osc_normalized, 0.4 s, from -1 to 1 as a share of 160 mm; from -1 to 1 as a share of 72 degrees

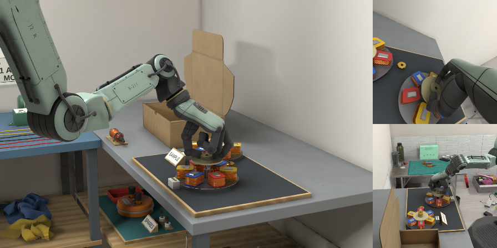R 641 10 74, 0 0 -100, 56 -83 0, 14, tips 23 33 129, 23 78 130, 8 54 76, -14 52 67. Camera -393 -1033 550, 66 71 -25, 73 -68 0

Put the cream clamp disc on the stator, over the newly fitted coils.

[0.001, 0.001, -0.066, 0.000, 0.000, 0.000, 1.00, 0.000, 0.000, 0.000, 0.000, 0.000, 0.000, 0.000, 0.000, 0.000, 0.000, 0.000, 0.000]
